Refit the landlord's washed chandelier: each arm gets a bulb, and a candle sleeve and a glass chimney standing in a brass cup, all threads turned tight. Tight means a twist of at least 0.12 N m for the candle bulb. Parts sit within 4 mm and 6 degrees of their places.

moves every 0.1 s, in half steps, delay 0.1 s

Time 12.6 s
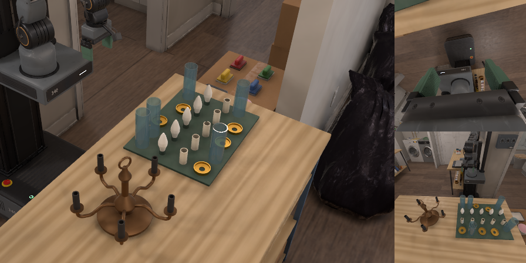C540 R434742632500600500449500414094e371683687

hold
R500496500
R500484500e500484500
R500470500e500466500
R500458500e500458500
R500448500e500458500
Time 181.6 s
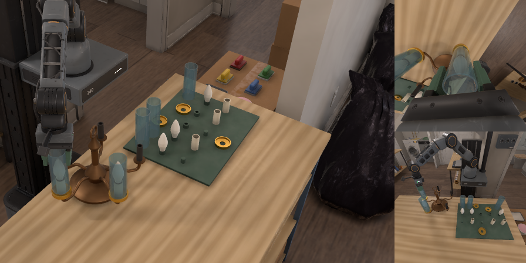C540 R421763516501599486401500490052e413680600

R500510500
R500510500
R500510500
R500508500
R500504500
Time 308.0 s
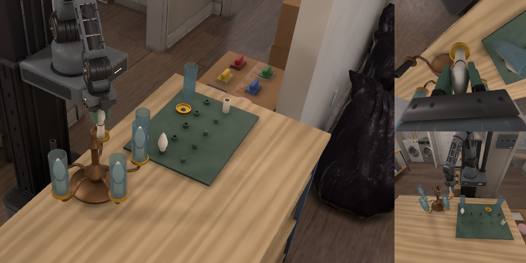C540 R442774582500600500582500557040e419660632

R500500500500476500500
R500500500500434500500
R500500500500406500500
R500500500500396500500
R500500500500394500500
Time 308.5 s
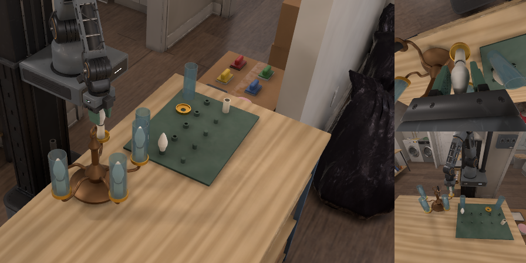C540 R442774582500600500550500586040e419660632

R500500500500396500500
R500500500500396500500
R500500500500396500500
R500500500500396500500
R500500500500394500500
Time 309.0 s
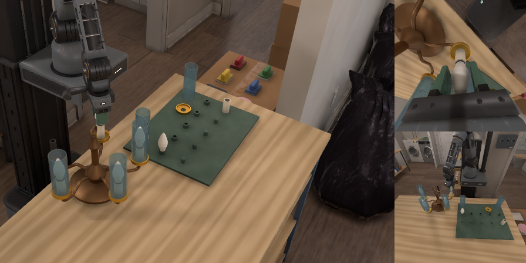C540 R442774582500600500453500588040e419660632

R500500500499394502500
R500500500499396502500
R500498500500420500500
R500498500500462500500
hold
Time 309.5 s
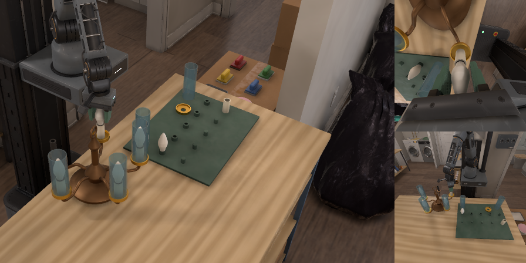C540 R442774582500600500401500512040e419660632

hold
R500500500500500500488
hold
hold
hold
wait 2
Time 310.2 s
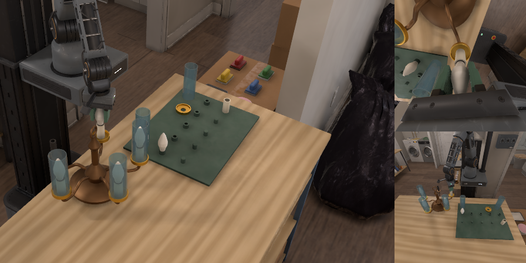C540 R442774582500600500401500510033e419660632

R500500500500508500500
R500502500500546500500
R500502500501586498500
R500502500501602498500
R500502500500604500500
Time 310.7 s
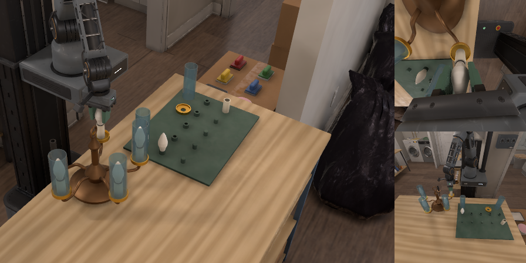C540 R442774582500600500415500552032e419660632

R500502500500604500500
R500502500501604498500
R500502500500604500500
R500502500500600500500
R500500500500464500500
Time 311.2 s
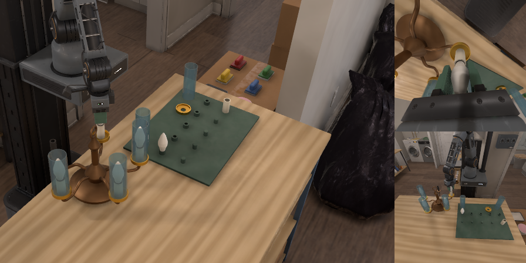C540 R442774582500600500497500600033e419660632

hold
hold
hold
hold
R500500500500540500500
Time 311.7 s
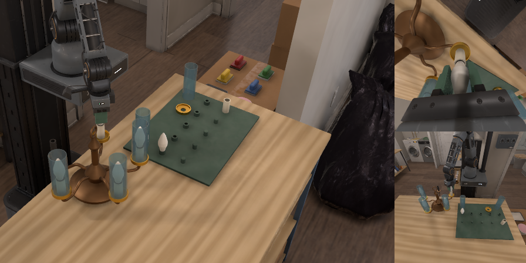C540 R442774582500600500472500596032e419660632

R500500500500574500500
R500500500500554500500
hold
R500500500500504500500
hold
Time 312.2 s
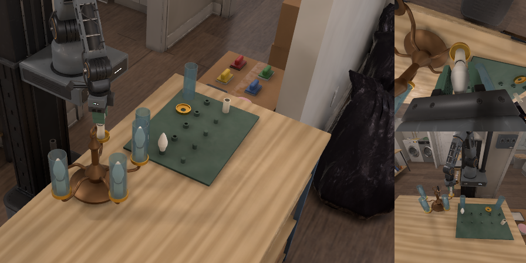C540 R442774582500600500508500600032e419660632

R500500500500502500521
hold
hold
hold
hold
hold
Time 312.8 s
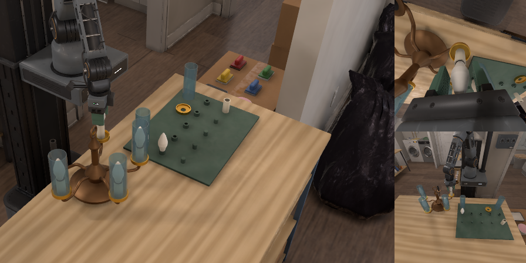C540 R442774582500600500508500600053e419660632

hold
hold
R500482500500500500517
R502460501
R508440509500496500500
R514430520500490500500
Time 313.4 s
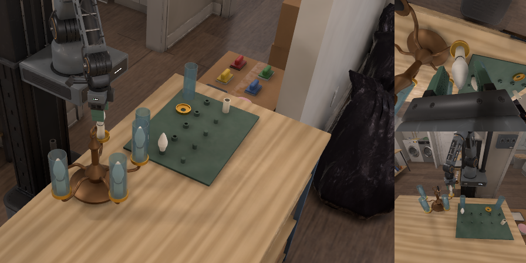C540 R443768583500600500508500600059e418659635

R529428536500482500500
R543434554500474500500
R551450563500470500500
R555466567501466498500
R555480567503464500500
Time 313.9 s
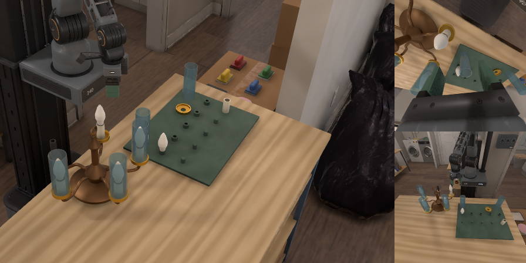C540 R455750598500600499482501598070e411654654

R555490567502464501500
R554496566500466500500
R554498566501466498500
R554502566501464498500
R555506567501464498500
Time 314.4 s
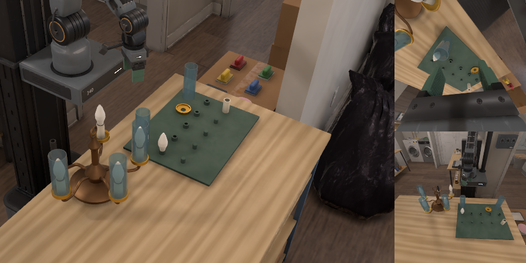C540 R468749614500600499454501589070e410654656

R557510569501464498500
R557512569503464500500
R558514570503466500500
R561516573501466498500
R563516577500464500500
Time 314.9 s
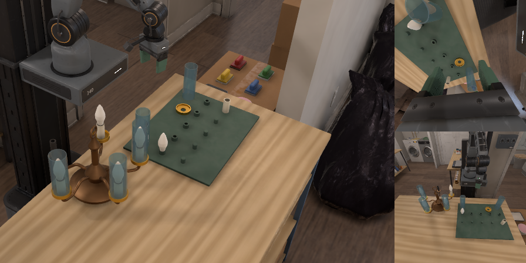C540 R486752635500600500425500566070e418655655

R566518579500464500500
R568522581501468498500
R565524581501470498500
R565526581501470498500
R565530578501472498500
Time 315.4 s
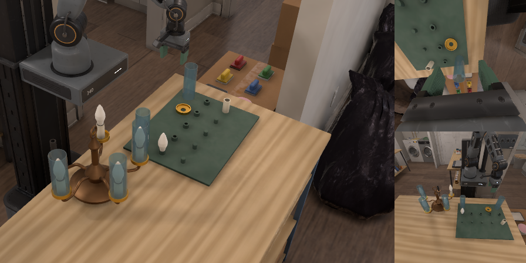C540 R504757657500600499408500539070e434659659

R563536574501476498500
R557540569501478498500
R545544555501484498500
R531548538501490498500
R517544517500494500500
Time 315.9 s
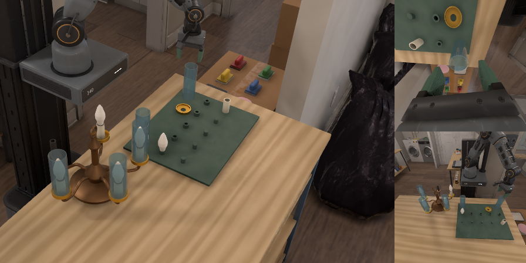C540 R518768673500600500403500523070e450668665

R508536507
R502520501
R500508500501500498500
hold
R498500499
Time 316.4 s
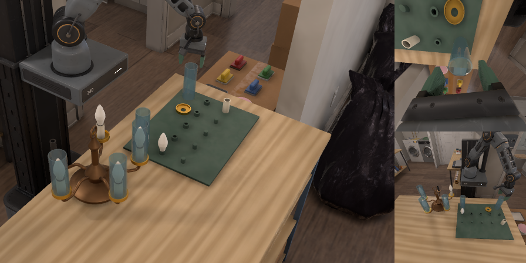C540 R519773674500600500402500521070e453670666

hold
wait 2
R502504501
R500508503
R500512503
R500512503
